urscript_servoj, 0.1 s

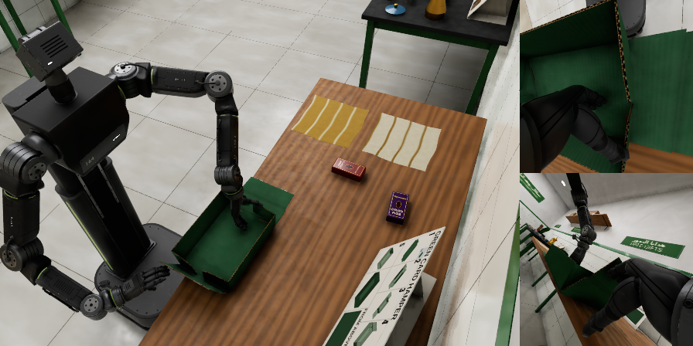R joints -10 31 -3 89 128 -57 -104, 429 -194 862, 42 68 -60, 32 51 80, 81, tips 13 -10 103, 18 89 104, 3 90 105, -10 90 102, -23 87 86. L joints 86 32 -124 91 66 -42 -63, 552 166 847, 67 33 -66, 38 61 69, 81, tips 14 8 103, 17 -86 105, 3 -90 106, -10 -90 102, -23 -87 86. Torso joints 781. Base. Camera 1102 -529 2075, -38 54 -75, 85 52 -7
servoj([-0.1668, 0.5345, -0.0536, 1.5559, 2.2393, -0.9903, -1.8201]) # right
rq_move(0) # right
set_thumb([0.013, -0.010, 0.103]) # right
set_index([0.018, 0.089, 0.104]) # right
set_middle([0.003, 0.090, 0.105]) # right
set_ring([-0.010, 0.090, 0.102]) # right
set_little([-0.023, 0.087, 0.086]) # right
servoj([1.5025, 0.5566, -2.1583, 1.5855, 1.1516, -0.7342, -1.0924]) # left
rq_move(0) # left
set_thumb([0.014, 0.008, 0.103]) # left
set_index([0.017, -0.086, 0.105]) # left
set_middle([0.003, -0.090, 0.106]) # left
set_ring([-0.010, -0.090, 0.102]) # left
set_little([-0.023, -0.087, 0.086]) # left
set_torso([0.781])
set_base([0.000, 0.000, 0.0000])

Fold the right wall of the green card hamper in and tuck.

servoj([-0.1399, 0.5505, -0.0894, 1.5921, 2.2053, -0.9590, -1.7678]) # right
set_thumb([0.013, -0.010, 0.104]) # right
set_index([0.018, 0.093, 0.102]) # right
set_little([-0.023, 0.088, 0.086]) # right
servoj([1.4877, 0.5440, -2.1658, 1.5680, 1.1325, -0.7329, -1.0818]) # left
set_thumb([0.014, 0.007, 0.103]) # left
set_index([0.024, -0.108, 0.093]) # left
set_ring([-0.011, -0.090, 0.102]) # left
set_little([-0.024, -0.088, 0.085]) # left
